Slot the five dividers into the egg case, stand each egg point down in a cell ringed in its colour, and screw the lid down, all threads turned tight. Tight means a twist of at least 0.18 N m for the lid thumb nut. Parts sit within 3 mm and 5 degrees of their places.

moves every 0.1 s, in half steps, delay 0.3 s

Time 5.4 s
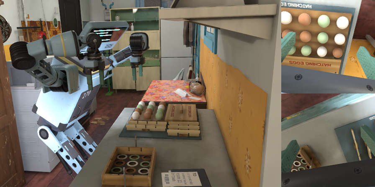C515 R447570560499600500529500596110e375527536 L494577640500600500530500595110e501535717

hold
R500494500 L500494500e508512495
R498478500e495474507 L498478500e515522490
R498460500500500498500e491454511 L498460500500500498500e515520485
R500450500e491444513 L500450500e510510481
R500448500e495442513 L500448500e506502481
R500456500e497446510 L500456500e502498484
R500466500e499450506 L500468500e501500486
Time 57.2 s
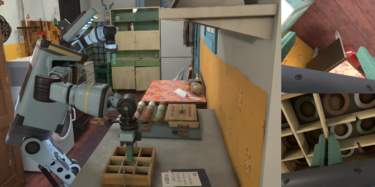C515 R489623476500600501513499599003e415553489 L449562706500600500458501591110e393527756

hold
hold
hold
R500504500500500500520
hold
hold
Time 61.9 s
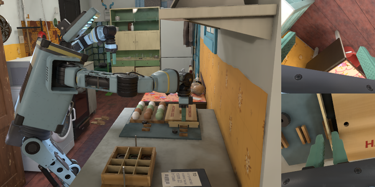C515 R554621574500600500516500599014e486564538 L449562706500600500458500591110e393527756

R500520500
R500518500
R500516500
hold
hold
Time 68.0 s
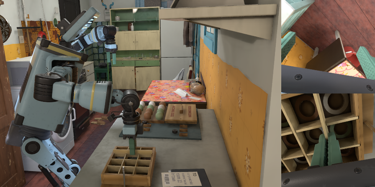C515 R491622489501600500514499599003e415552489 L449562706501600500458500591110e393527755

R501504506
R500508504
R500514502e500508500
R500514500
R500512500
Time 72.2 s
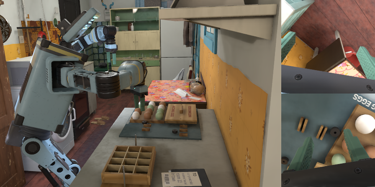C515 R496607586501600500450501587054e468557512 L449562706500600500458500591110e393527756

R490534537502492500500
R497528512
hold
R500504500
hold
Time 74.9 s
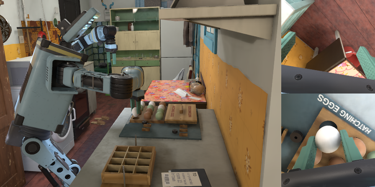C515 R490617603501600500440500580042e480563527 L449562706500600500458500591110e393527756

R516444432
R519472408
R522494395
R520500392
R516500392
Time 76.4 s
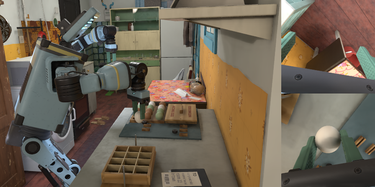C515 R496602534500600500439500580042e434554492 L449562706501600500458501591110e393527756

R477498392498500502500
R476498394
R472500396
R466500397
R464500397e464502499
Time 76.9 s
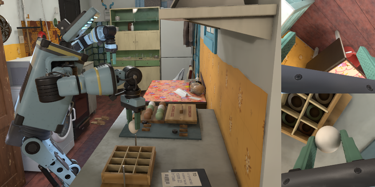C515 R491602504500600500439500580042e418553489 L449562706501600500458501591110e393527756

R462500399e466506499
R458500402e470502501
R459504408e478500500
R462516415
R472526438
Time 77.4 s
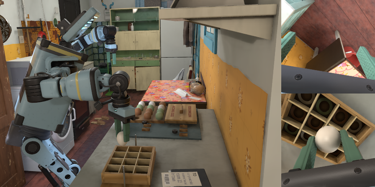C515 R481602477500600500439500580042e407553489 L449561706501600500458501591110e393527756

R485532469
R497524492
R500510500
hold
hold
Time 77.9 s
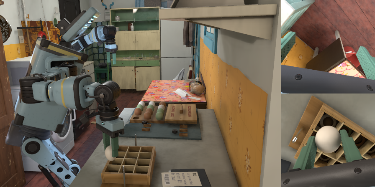C515 R474608461500600500439500580042e403553489 L449562706500600500458500591110e392527756

hold
R502514502502500500500
R504532502
R502548500
R500554500
R500542500
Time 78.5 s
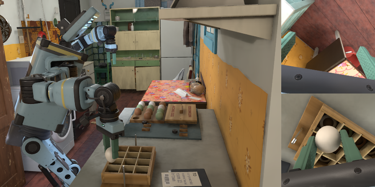C515 R474609461500600500440500580042e403554489 L449562706501600500458501591110e392527756

R500526500e504514500
R500512500
R500504500500500500512
hold
hold
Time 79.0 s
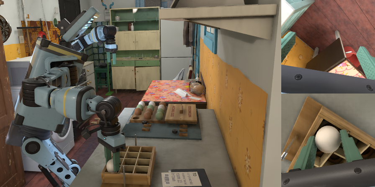C515 R474621461500600501440500580042e404557489 L449562706501600500458500591110e393527756

hold
hold
hold
R500486502
R500468504
R506446516
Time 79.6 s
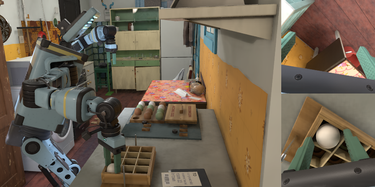C515 R474621461500600501440500580054e404557489 L449562706501600500458500591110e393527756

R511434533
R522450562500504500500
R531474587
R536492601500504500500e516504498
R536500605500506500500e526508499
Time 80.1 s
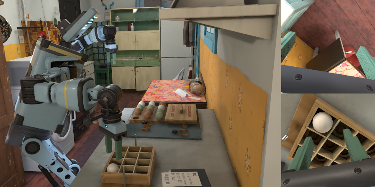C515 R476609466500600500440500580054e403554489 L449562706500600500458500591110e393527755

R538502605e532504499
R536500605502504500500e540502500
R536498605502504500500e548500501
R536502605500504500500e553502503
R538500605500504498500e561502506
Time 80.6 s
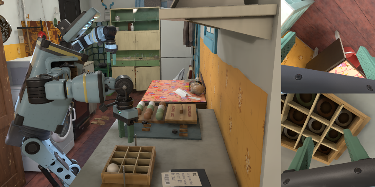C515 R486607494500600500443500582054e408554489 L449561706501600500458500591110e393527756

R536502605502504500500
R536500605502506500500
R536500605
R534500605500504500500
R534500603500504500500
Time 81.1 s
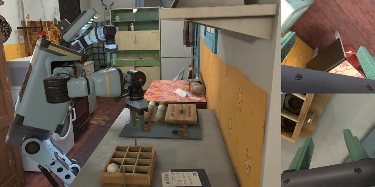C515 R496607522500600500447500585054e424554490 L449562706500600500458500591110e393527755

R536500605502504500500
R536502605502504500500
R536502605500506500500
R536500605
R534498605500504500500e581502567
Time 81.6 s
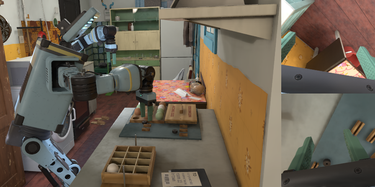C515 R506607550500600500451500587054e447555497 L449562706500600500458500591110e393527755

R534500605502504500500e575498571
R534500605502504498500
R534504603500504498500
R531514593500504500500
R526528578500504500500
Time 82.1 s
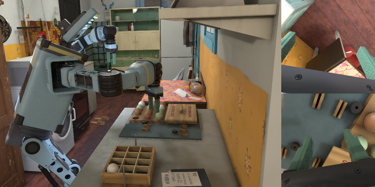C515 R516608579500600500454500589054e470556514 L449562706500600500458500591110e393527755

R517534547
R506532518
R500520502
hold
R500500500
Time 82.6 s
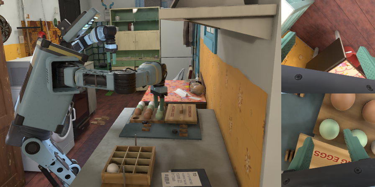C515 R523613598500600499457501590054e484559533 L450562706500600500458500591110e393527756

hold
R500502500
R500510500
R502518502
R502528502
R500534500
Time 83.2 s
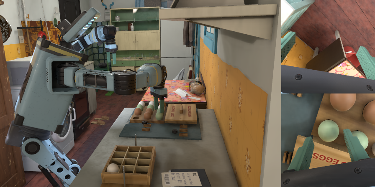C515 R523615598500600500457500590054e484560533 L449562706501600500458500591110e393527756

R500532500
R500524500
R500512500
R500504500
hold
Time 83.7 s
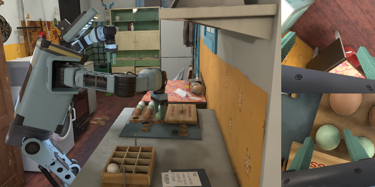C515 R523623599500600500457500590054e484563533 L449562706500600500458500591110e393527756

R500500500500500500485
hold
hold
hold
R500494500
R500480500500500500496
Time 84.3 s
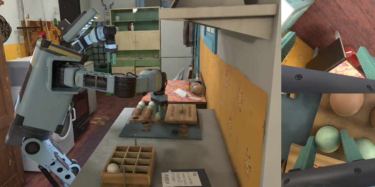C515 R523624599500600500457500590043e484563533 L449562706500600500458500591110e393527756

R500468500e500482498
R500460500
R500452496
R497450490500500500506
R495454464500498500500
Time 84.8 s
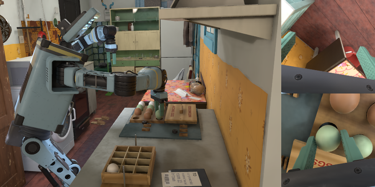C515 R523619599500600500457500590043e484562533 L449562706501600500458500591110e393527756

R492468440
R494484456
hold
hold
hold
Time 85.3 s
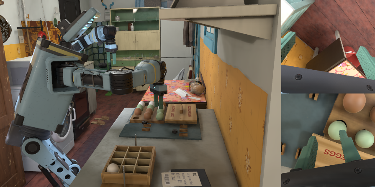C515 R522608590501600500457500590039e480557527 L449562706501600500458501591110e393527756

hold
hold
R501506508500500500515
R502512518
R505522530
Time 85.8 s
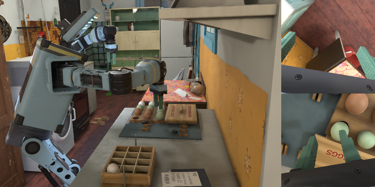C515 R522608590500600500456500590039e480557526 L449562706500600500458500591110e393527756

R506528538500502500500
R503524534
R502516522
R501508510
R500502502
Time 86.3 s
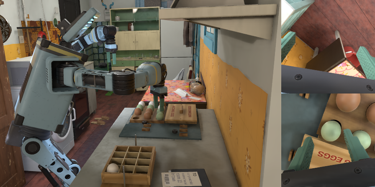C515 R523613597500600500457500590054e482559531 L449562706500600500458500591110e393527756

hold
hold
R500500500502504502500
R502500500504510502500
R502500498504514504500
R502500496504518504500
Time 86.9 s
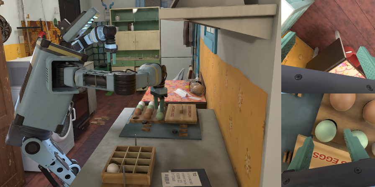C515 R523614599500600500457500590054e484560533 L449562706501600500458500591110e393527755

R502500498507520505500
R502500498507522505500
R502500498505522506500
R502500498505520506500
R502500498507520505500
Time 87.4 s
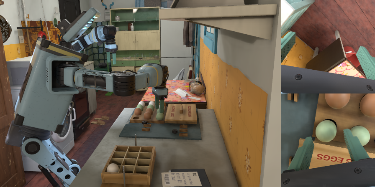C515 R524614598497600505472494596054e483561532 L449562706501600500458501591110e393527756

R502500496507520505500
R502500496505520508500
R502500498505522508500
R502500498505522506500
R502500498505520506500e497494494
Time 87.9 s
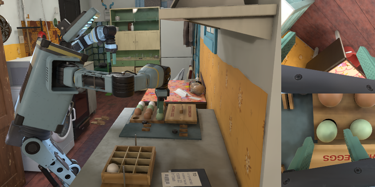C515 R524614597493599511492488599054e482561530 L449562706501600500458500591110e393527756

R502500498505520508500
R502500498505520508500
R502500498503520508500
R502500496503520510500
R502500496503520510500
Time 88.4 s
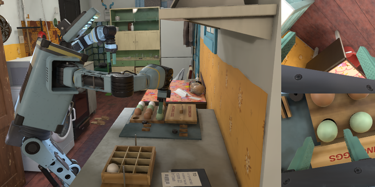C515 R524614597489598517513484598054e481561529 L449562706500600500458500591110e393527756

R502500498505520508500
R502500498505520508500
R502500496503520510500
R502500498503520510500
R502500498503520510500
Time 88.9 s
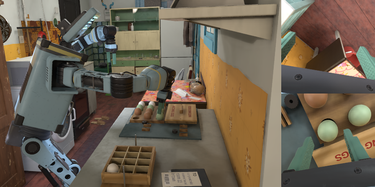C515 R525614596485596523532482593054e480562528 L449562706501600500458501591110e393527756

R502498498503520510500
R502498498501518510500
R500500498501518510500
R500502498503518510500
R500514500503514508500
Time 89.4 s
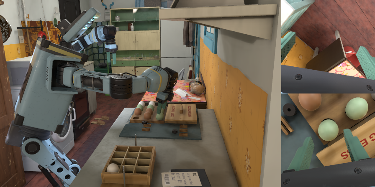C515 R525614595481594529551484585054e480562527 L449562706501600500458500591110e393527756

R498524504500508504500
R495532509
R491534511
R491532511
R495526509e502502504
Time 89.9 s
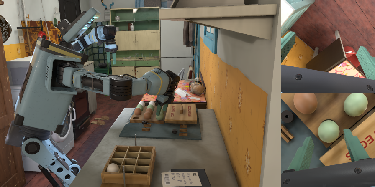C515 R525617595479592533562487578054e480564527 L449562706500600500458500591110e393527756

R499514506
hold
R500500500
hold
R500500498500500500485
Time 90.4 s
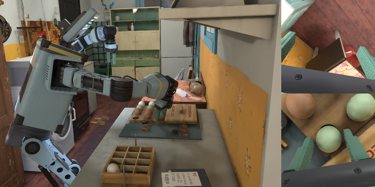C515 R524624598478592533562487578054e480566528 L449562706500600500458500591110e393527756

hold
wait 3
R500490500500500500496
R500476500
R500462500
R500454500
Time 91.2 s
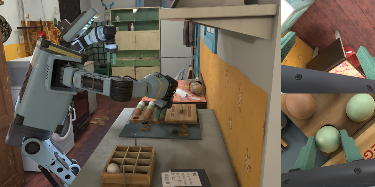C515 R524623598479592533562487578042e480565528 L449562706500600500458501591110e393527756

R500450496
R496450484500496500500
R491456451499488494500
R488466417499480490500
R484478399499476488500
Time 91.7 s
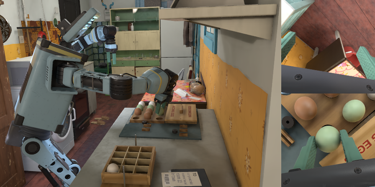C515 R524614597479592533562487578042e480563527 L449562706500600500458500591110e393527756

R482488393499472488500
R483492391497472488500
R483492391497472488500
R483492391497472488500
R481492391497472488500
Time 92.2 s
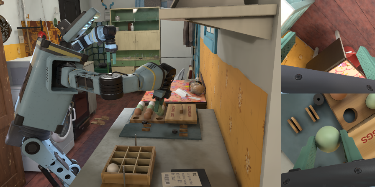C515 R520606576482594528545482588042e469559514 L449562706501600500458501591110e393527756

R481492391495472490500
R483492391495472490500
R483492391497472490500
R483492391495472490500
R483492391495472490500e451496475
